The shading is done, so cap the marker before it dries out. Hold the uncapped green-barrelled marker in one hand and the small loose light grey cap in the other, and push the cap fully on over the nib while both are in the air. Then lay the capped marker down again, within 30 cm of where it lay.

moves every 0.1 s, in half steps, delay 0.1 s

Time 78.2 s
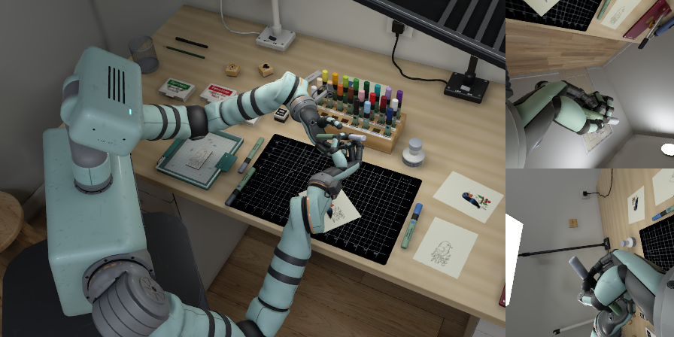C549 R530719455505443582578554533005t515526590i515548591m506538553e473775365 L526726460551445434505425566025t513480605i518442605m503441605e437761515

R497492500497494482500 L491498494e495492511
R496494498499496488500
R496496498500498493500
L499494496
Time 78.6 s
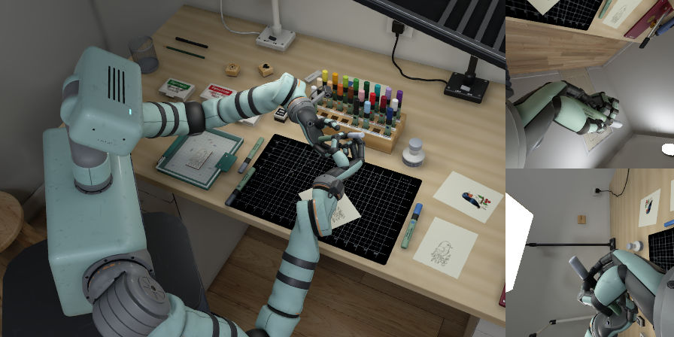C549 R530719456497444583581546535005t515526590i515548591m506538553e477772360 L525726459551445434505425566025t513480605i518442605m503441605e436760517

L501492494
hold
L499496496
hold
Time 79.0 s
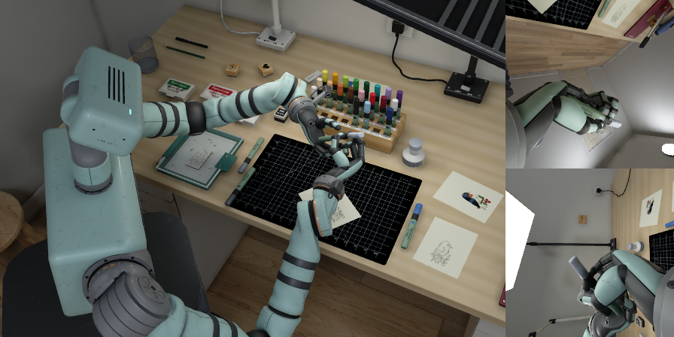C549 R530719456497444583582546535005t515526590i515548591m506538553e477772360 L525726458551445434506425566025t513480605i518442605m503441605e437760517

hold
hold
L499494498
L500494497
Rt501509496i501492496 L501494494
